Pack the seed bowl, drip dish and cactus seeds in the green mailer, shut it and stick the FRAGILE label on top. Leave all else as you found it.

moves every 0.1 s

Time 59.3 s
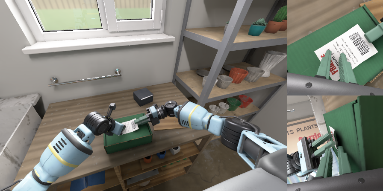C539 R489631352407527474526596507013e583589309 L472634348528581551587500451017e413602258

R524490507
R528485507500500500513 L500505500
R530479503 L501498500
R530474496500500500526 L504491501
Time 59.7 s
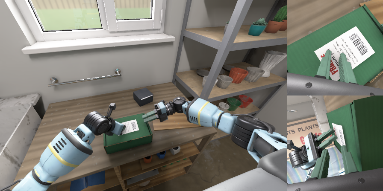C539 R501624354407528474527596507026e593585307 L472634348528582550587500451018e413601258

R527471489 L514486504
R524471485500500500520 L521490505
R520476486 L520501505
R515482490 L514510504
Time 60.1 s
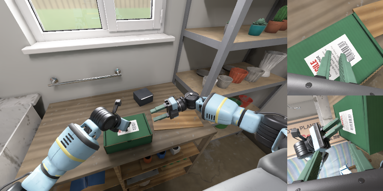C539 R511612349407528475527596508060e607578303 L479631350528582550587500451018e418600262

R508490494 L507513503
L502511501
L500507500
L500504499
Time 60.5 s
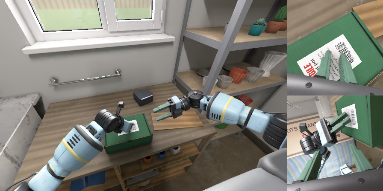C539 R513610347407528474527596508060e610577302 L481634351528582550587500451018e420601262

L500497500
L503490500
L513486504
L521491506
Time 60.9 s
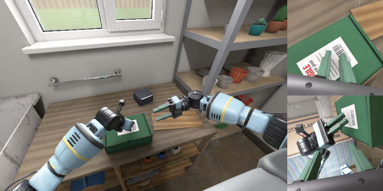C539 R513610347407528474527596507060e610577301 L483631351528582550587500451018e422600263

L521502505
L515510504
L507513502
L501512500e500501499
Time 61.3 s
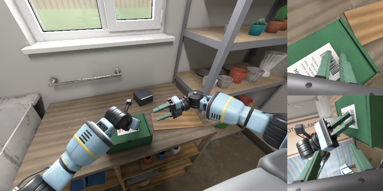C539 R513610347407528474527596507060e610577301 L490634353528582550587500451018e428599265

L500507500
hold
hold
hold
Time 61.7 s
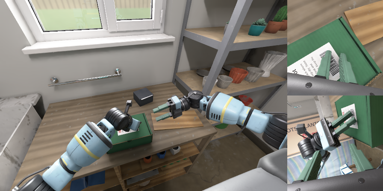C539 R513610347407528474527596507060e610577302 L490634353528582551587500451018e427599265

L499493500
L498480498499500500508
L492469492
L484469482500500500521
